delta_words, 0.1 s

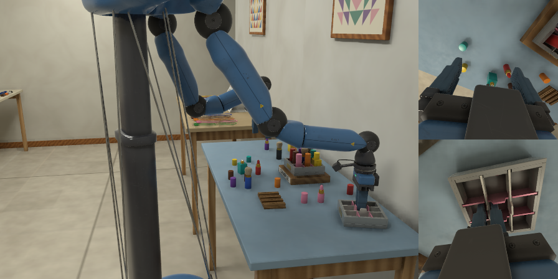R 509 584 1213, 0 100 0, -15 0 -99, 12. L 235 464 1732, 0 100 0, 46 0 -89, 94. Base. Camera 625, 0 27 96, 100 1 0

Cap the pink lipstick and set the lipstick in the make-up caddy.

R left 1 up 3 L right 0
